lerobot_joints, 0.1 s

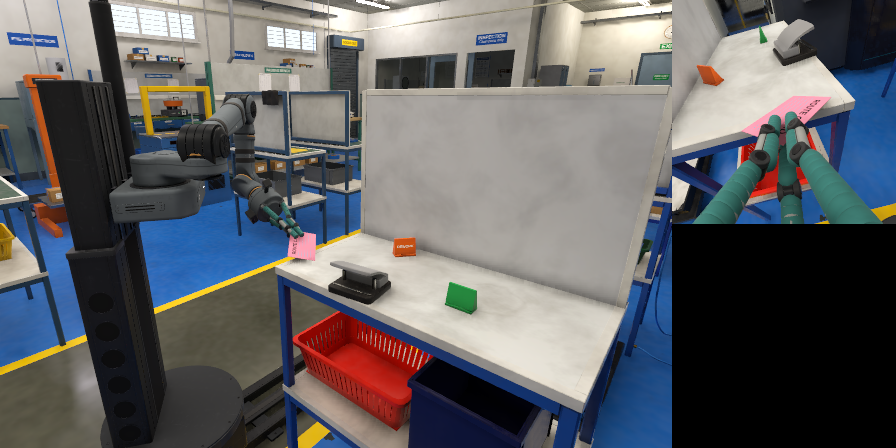R joints 34 -104 68 120 -72 74 -45, 419 -59 421, 45 -81 -38, -66 -59 46, 8. Torso joints 732. Base. Camera 291 -1136 814, 21 93 -32, 97 -22 -1
{"j1.pos": 33.6, "j2.pos": -104.1, "j3.pos": 67.5, "j4.pos": 120.0, "j5.pos": -72.1, "j6.pos": 74.3, "j7.pos": -44.5, "grip.pos": 6, "t1.pos": 732.4, "forward.pos": 0.0, "left.pos": 0.0, "turn_left.pos": 0.0}

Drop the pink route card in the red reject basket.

{"j1.pos": 33.6, "j2.pos": -104.3, "j3.pos": 66.4, "j4.pos": 120.7, "j5.pos": -71.4, "j6.pos": 72.8, "j7.pos": -44.1, "grip.pos": 3, "t1.pos": 733.0, "forward.pos": -0.1, "left.pos": 0.0, "turn_left.pos": 0.0}
